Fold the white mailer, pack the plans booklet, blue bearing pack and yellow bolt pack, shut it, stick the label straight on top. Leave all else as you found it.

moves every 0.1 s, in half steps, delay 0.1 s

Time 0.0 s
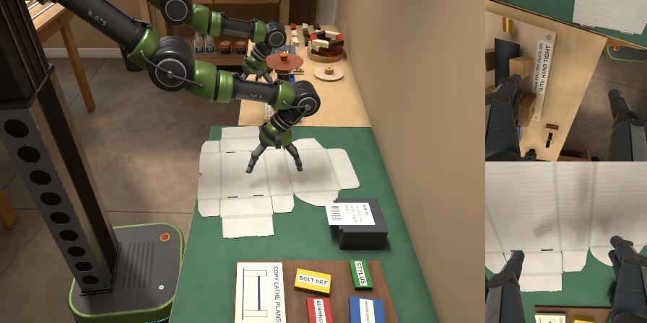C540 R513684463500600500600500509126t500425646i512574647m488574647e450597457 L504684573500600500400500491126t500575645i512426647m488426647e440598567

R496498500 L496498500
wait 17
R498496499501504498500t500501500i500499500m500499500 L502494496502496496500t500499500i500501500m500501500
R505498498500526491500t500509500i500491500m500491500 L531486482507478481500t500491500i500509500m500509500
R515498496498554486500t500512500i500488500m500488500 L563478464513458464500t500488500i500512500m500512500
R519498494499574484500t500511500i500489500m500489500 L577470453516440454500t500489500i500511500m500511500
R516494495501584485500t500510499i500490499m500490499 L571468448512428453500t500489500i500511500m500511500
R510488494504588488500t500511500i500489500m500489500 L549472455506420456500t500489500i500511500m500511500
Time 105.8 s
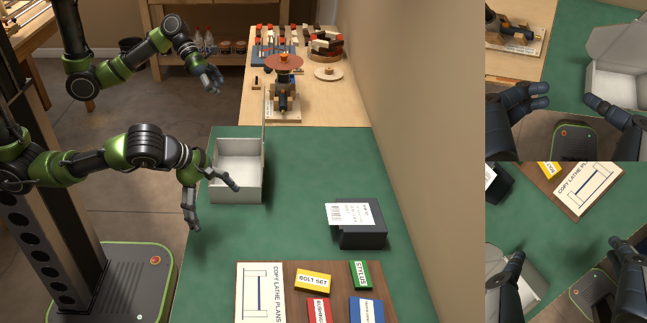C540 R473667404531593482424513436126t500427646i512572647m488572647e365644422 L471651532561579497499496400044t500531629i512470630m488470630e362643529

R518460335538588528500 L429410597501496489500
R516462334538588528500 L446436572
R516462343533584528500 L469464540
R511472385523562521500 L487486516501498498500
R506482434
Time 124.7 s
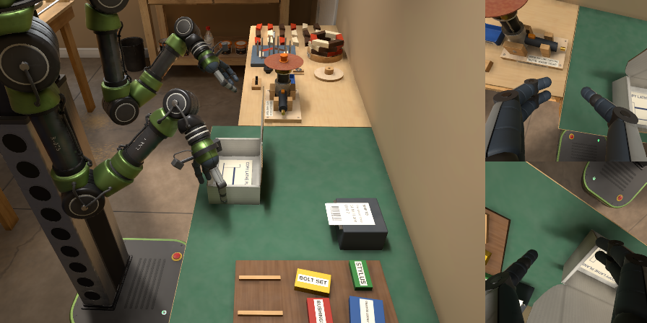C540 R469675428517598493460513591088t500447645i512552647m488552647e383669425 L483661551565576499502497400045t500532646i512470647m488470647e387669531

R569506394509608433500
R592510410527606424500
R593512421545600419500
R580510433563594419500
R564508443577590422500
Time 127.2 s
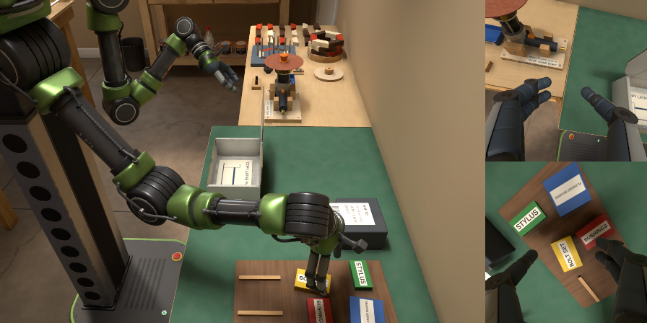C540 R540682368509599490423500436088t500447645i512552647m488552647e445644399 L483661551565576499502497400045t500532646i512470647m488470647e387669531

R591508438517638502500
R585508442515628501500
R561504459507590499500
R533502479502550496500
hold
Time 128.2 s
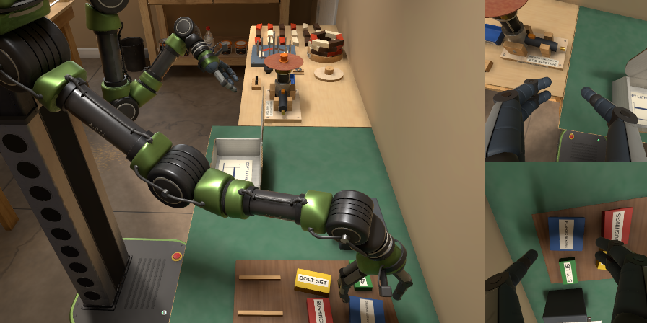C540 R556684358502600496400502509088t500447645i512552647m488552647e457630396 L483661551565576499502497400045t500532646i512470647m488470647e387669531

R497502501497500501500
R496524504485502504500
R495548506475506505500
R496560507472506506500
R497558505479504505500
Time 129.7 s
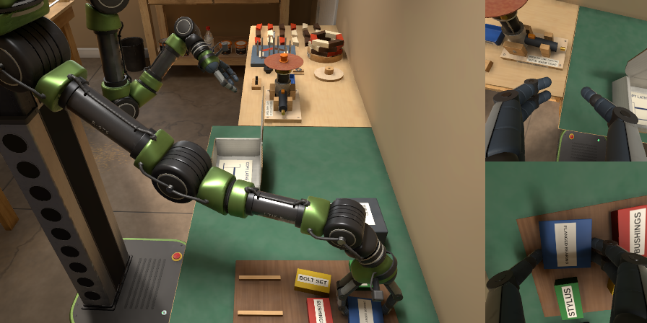C540 R555698358497598481401500512068t500458645i512544647m488543647e458631400 L483662551565576499502497400045t500532646i512470647m488470647e387669531

R497468501i500489499
R496440503
R490422506498498499500t500510499i500490499
R478420518500492500500
R450434538500478500500
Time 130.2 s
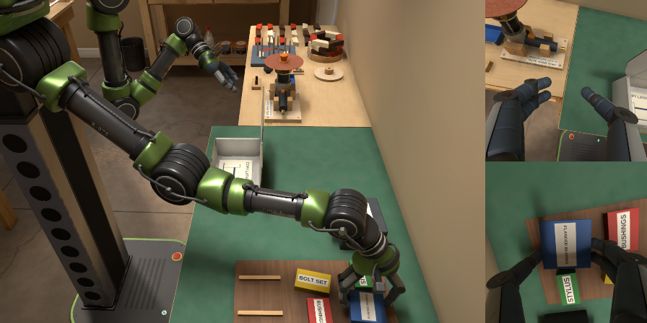C540 R554688359498598481401500510067t500458645i512543647m488542646e456634401 L483661551565576499502497400045t500532646i512470647m488470647e387669531

R421452559499466502500
R396470578499454502500
R378480591499446502500
R369486598500442500500
R365490600502440501500
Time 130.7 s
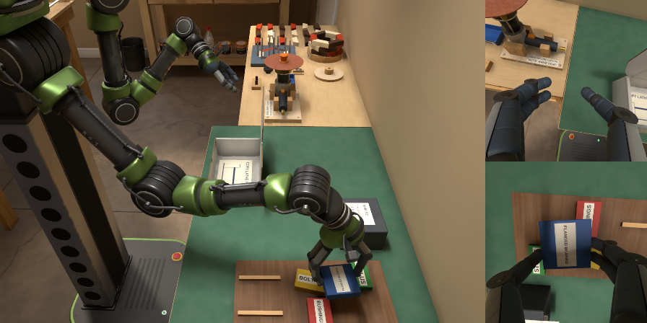C540 R535681373504598480402500481067t500458645i512543647m488542646e438652408 L483661551565576499502497400045t500532646i512470647m488470647e387669531

R365490600502440501500
R365490600501440503500
R365490600501440503500
R367492601501440503500
R367492601501440503500
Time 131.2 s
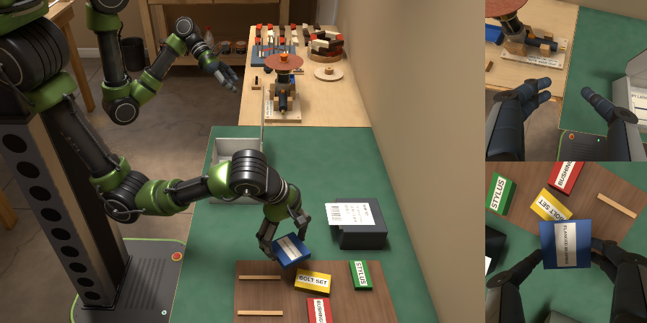C540 R506680395512598484420500440067t500458645i512543647m488542646e415664417 L483662551565576499502497400045t500532646i512470647m488470647e387669531

R367492601501440503500
R367490601502440501500
R370490603502442501500
R384492607502444501500
R403494615501448503500
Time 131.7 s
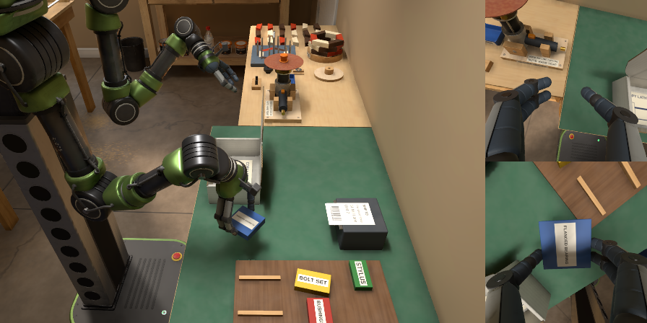C540 R481678416517598490450499413067t500458645i512543647m488542646e394669424 L483661551565576499502497400045t500532646i512470647m488470647e387669531

R428496623501452503500
R453498631501458503500
R479500641502464501500
R498502651502468501500
R515504657502472501500
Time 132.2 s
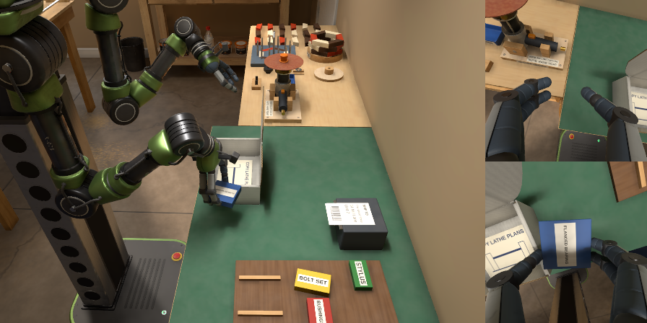C540 R474678440518598494473499404067t500458645i512543647m488542646e387669426 L483662551565576499502497400045t500532646i512470647m488470647e387669531

R524504662502474501500
R528504664502476501500
R530502665503476499500
R529502666503474499500
R526502654503476499500
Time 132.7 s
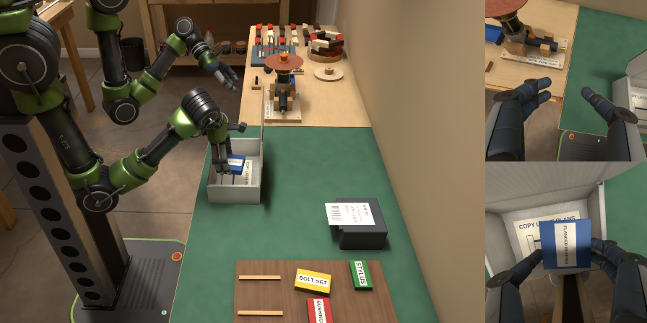C540 R480679471519598497490498400067t500458645i512543647m488542646e399668430 L483662551565576499502497400045t500532646i512470647m488470647e387669531

R518502612
hold
hold
hold
R499498502
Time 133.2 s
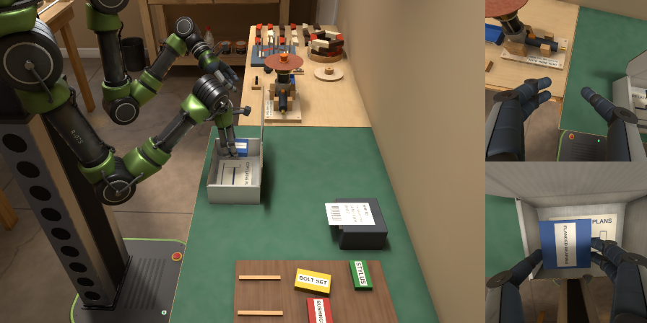C540 R482679485519598499497499400067t500458645i512543647m488542646e404667435 L483662551565576499502497400045t500532646i512470647m488470647e387669531

hold
R504510500
R511528501503500499500
R513548500
R510562498
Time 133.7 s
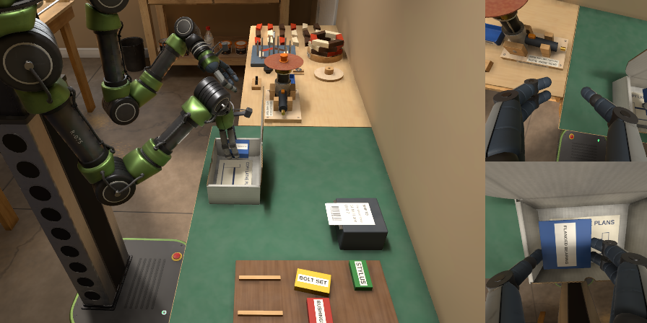C540 R484684486519598500497500400067t500458645i512543647m488542646e404667434 L483662551565576499502497400045t500532646i512470647m488470647e387669531

R505566498
R501566498
R500558500
R498548499t500510499i500491499m500492500
R498532499t500505500i500496500m500496500
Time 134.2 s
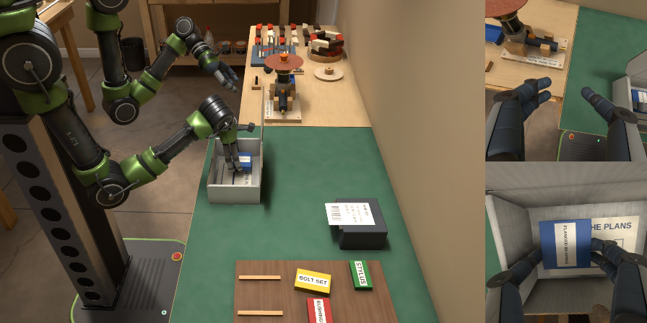C540 R485696486519598500497500400067t500458645i512543647m488542646e400668432 L483662551565576499502497400045t500532646i512470647m488470647e387669531

Rt500499500i500501500m500501500
Rt500498500i500502500m500501500
Rt500497500i500503500m500503500
R497502501t500496500i500504500m500504500
Rt500495500i500504500m500505500
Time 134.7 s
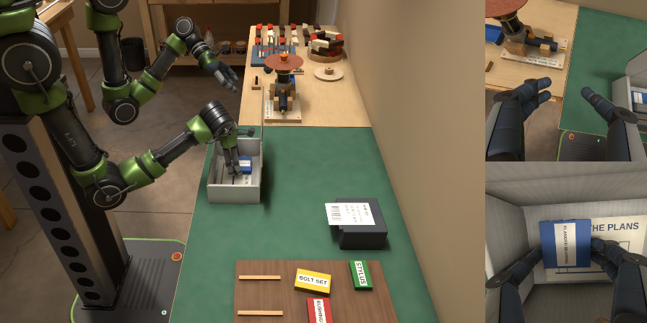C540 R485697486519598501497501400073t500455646i512546647m488545647e399668432 L483662551565576499502497400045t500532646i512470647m488470647e387669531

Rt500495500i500502500m500503500
Rt500495500
R497490501m500501500
R497476501
R496450500
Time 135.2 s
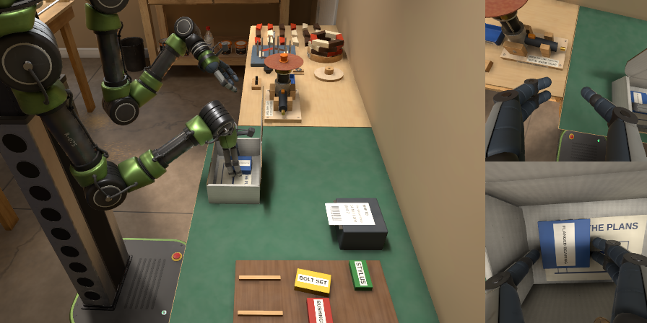C540 R485696486519598500497501400081t500450646i512548647m488548647e400668432 L483662551565576499502497400045t500532646i512470647m488470647e387669531

R494424499t500497499i500502500m500502500
R488412483500502500500t500493500i500508500m500508500
R484416461500508500500t500494500
R478436424499514502500
R473458388499522502500t500499500
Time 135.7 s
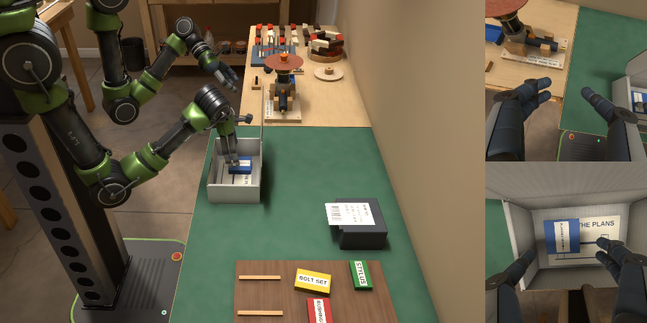C540 R482681479519598500493501400095t500443646i512555647m488555647e401668432 L483662551565576499502497400045t500532646i512470647m488470647e387669531

R470478360499526502500
R466488344498530499500
R466492340498530499500
R464494339498532499500
R472496341497534501500
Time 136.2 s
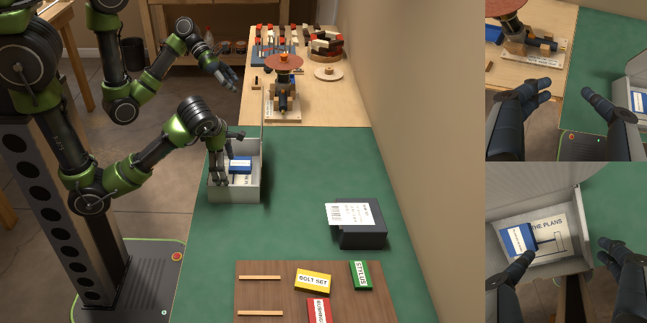C540 R477678451519598496475501403095t500443646i512555647m488555647e389669426 L483662551565576499502497400045t500532646i512470647m488470647e387669531

R482498343497536501500
R503500352497542501500
R524502358498550499500
R551504367498558499500
R576506375497566501500
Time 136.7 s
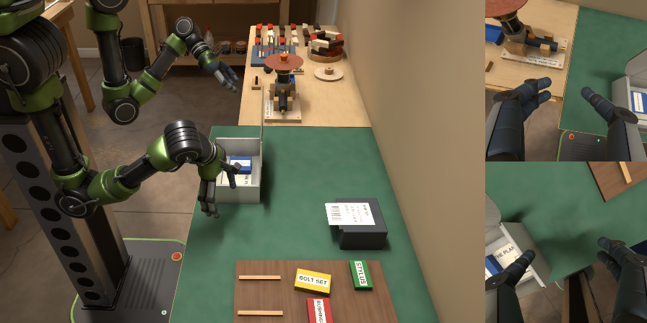C540 R478678422516598491447501415095t500443646i512555647m488555647e388669426 L483662551565576499502497400045t500532646i512470647m488470647e387669531

R598510384499572502500
R615512390497576501500
R624512394498580499500
R630512397498580499500
R632510396499582497500
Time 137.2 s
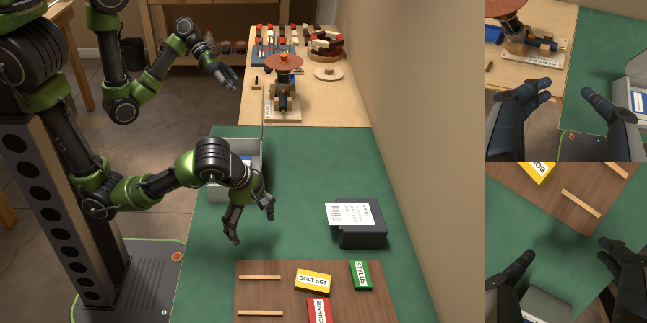C540 R500681399508598484412499452095t500443646i512555647m488555647e407667420 L483662551565576499502497400045t500532646i512470647m488470647e387669531

R632510396496582498500
R632510396496582498500
R632510396496580498500
R606508417497564496500
R569504447497540496500
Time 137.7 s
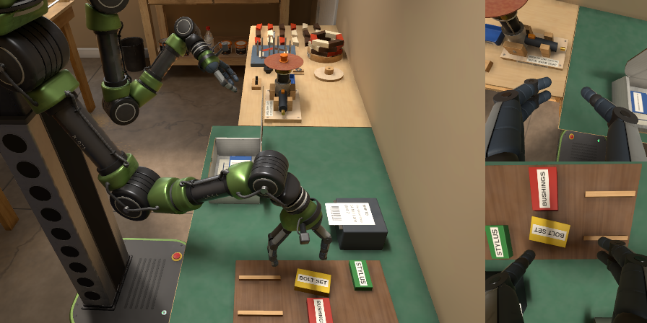C540 R525684379498598482400499505095t500443646i512555647m488555647e431658413 L483662551565576499502497400045t500532646i512470647m488470647e387669531

hold
hold
hold
hold
R499522502
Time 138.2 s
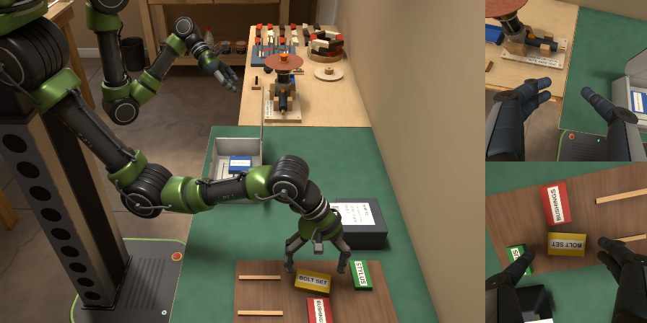C540 R529684376498598481401500513095t500443646i512555647m488555647e434655412 L483661551565576499502497400045t500532646i512470647m488470647e387669531

R499546502498502499500
R497560501
R497558501
R497552501
R499544502500498500500t500504500i500496500m500496500
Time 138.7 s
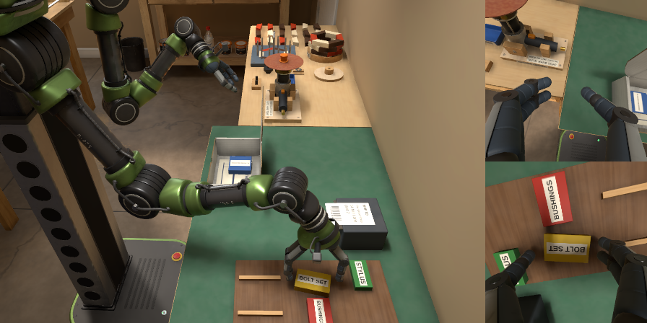C540 R529695376497598481401500514095t500443646i512555647m488555647e432657413 L483661551565576499502497400045t500532646i512470647m488470647e387669531

R497530501t500512500i500488500m500488500
R497516501t500512500m500488500
Rt500501500i500499500m500499500
Rt500501500i500499500m500500501
Rt500505500i500496500m500498500
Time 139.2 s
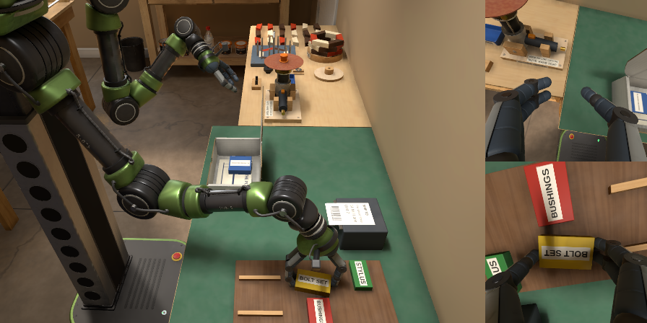C540 R529698376497598481401500513081t500450646i512549647m488547647e431657413 L483662551565576499502497400045t500532646i512470647m488470647e387669531

Rt500512500i500491500m500492500
hold
R500494500t500510500i500489500m500491500
R500470500t500510499
R497444501
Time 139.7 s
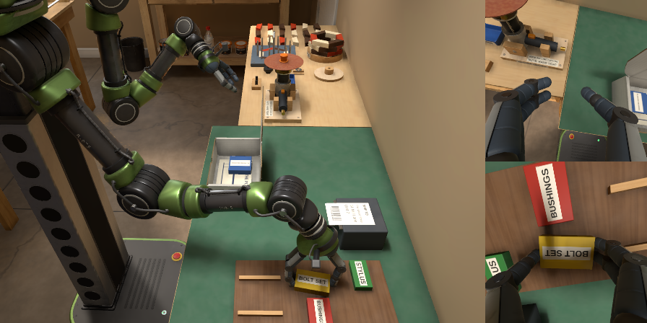C540 R529697376497598481401500513075t500454646i512548647m488545647e432657413 L483662551565576499502497400045t500532646i512470647m488470647e387669531

R492424507498498499500
R479420516500492500500
R453432537500474500500
R427450557500454500500
R398468579500434500500
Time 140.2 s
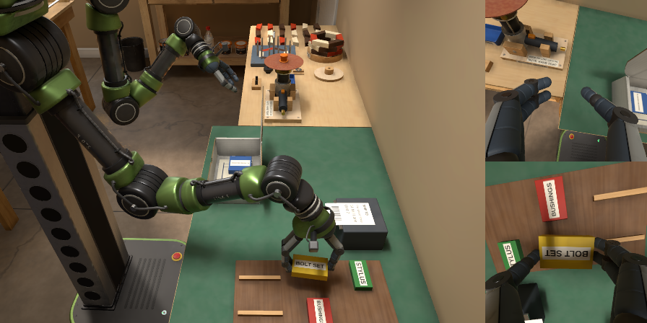C540 R524684381500598481400500502075t500454645i512547647m488545647e428659414 L483662551565576499502497400045t500532646i512470647m488470647e387669531

R382476593500422500500
R371482601500414500500
R369486605499412502500
R368488604501410503500
R369488605501410503500
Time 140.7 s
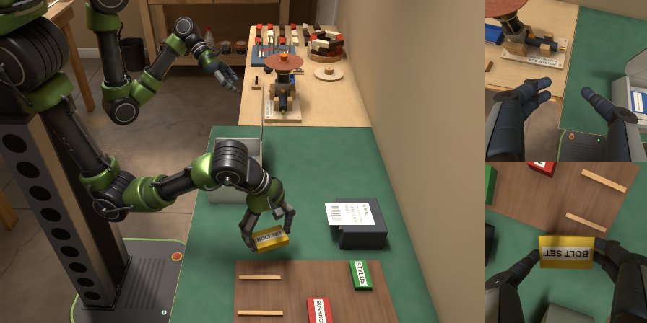C540 R500680400510598482415500448075t500454645i512547647m488545647e406667421 L483661551565576499502497400045t500532646i512470647m488470647e387669531

R373488607502412501500
R380488610502416501500
R395490617502422501500
R412494623501428503500
R435496635501434503500
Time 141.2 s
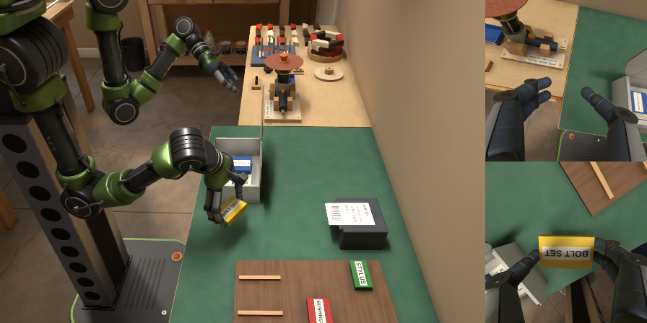C540 R478678422518598490456499410075t500454645i512547647m488545647e388669426 L483661551565576499502497400045t500532646i512470647m488470647e387669531

R455500643501442503500
R476502651502450501500
R489504660502456501500
R498504665502460501500
R501504659502464501500
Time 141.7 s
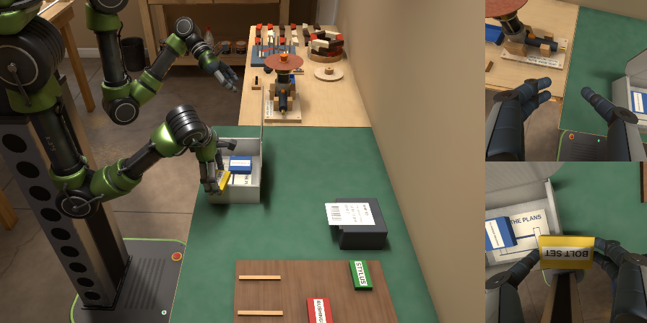C540 R473679456520598497492498400075t500454645i512547647m488545647e387669426 L483662551565576499502497400045t500532646i512470647m488470647e387669531

R500504616502474501500
R500502567
R497500528
hold
hold
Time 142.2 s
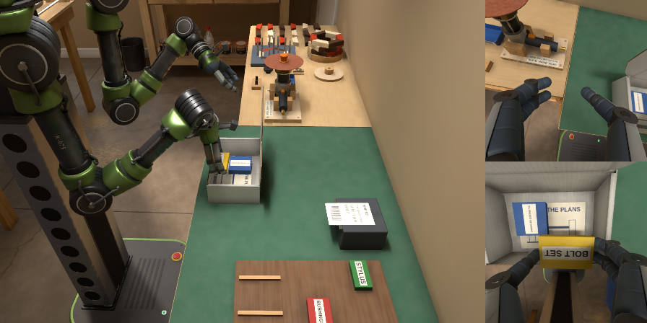C540 R472679467519598499501499400075t500454645i512547647m488545647e392669427 L483662551565576499502497400045t500532646i512470647m488470647e387669531

hold
R500500500502500501500
R500502500
R502518496
R505538494502498501500
R505556494
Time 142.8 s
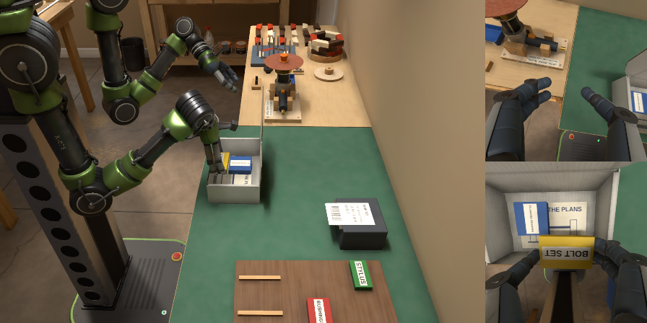C540 R473681467519598500501500400075t500454645i512547647m488545647e391669427 L483662551565576499502497400045t500532646i512470647m488470647e387669531

R503566495
R499566497
R499562497
R498552499
R498542499t500507500i500492500m500494500
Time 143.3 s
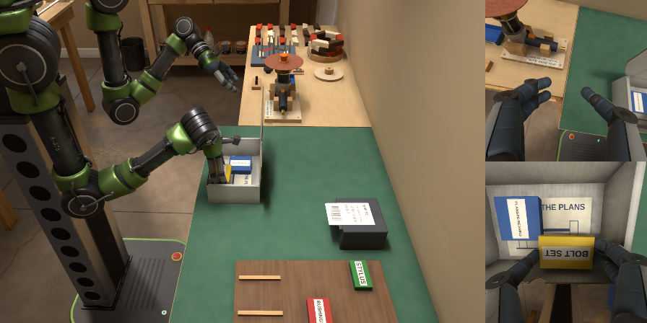C540 R474693466518598501502500400075t500454645i512547647m488545647e386669426 L483662551565576499502497400045t500532646i512470647m488470647e387669531

R498526499t500502500i500497500m500498500
Rt500499500i500501500m500501500
Rt500498500i500502500m500502500
Rt500497500i500504500m500504500
Rt500496500i500505500m500505500
